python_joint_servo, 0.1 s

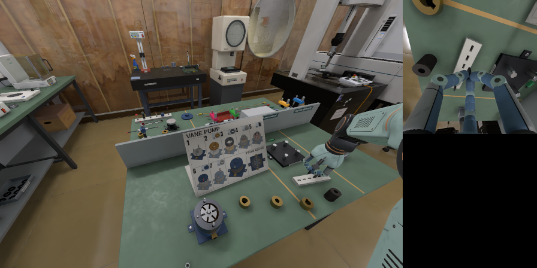R joints 36 15 97 10 50 -42, 421 -293 85, 15 -8 -99, 99 3 15, 3, tips 0 -11 146, 6 5 145, -9 6 146. Torso joints 158. Base. Camera 68 206 571, 79 -3 -62, -3 -100 0
arm.servo_j([0.625, 0.257, 1.699, 0.178, 0.865, -0.736])
arm.gripper.move(0.003)
arm.move_thumb(0.000, -0.011, 0.146)
arm.move_index(0.006, 0.005, 0.145)
arm.move_middle(-0.009, 0.006, 0.146)
torso.move(0.158)
base.move(0.000, 0.000, 0.000)

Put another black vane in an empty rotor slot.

arm.servo_j([0.574, 0.072, 1.941, 0.236, 0.629, -0.559])
arm.gripper.move(0.000)
arm.move_thumb(0.000, -0.002, 0.142)
arm.move_index(0.006, 0.000, 0.143)
arm.move_middle(-0.004, -0.002, 0.141)
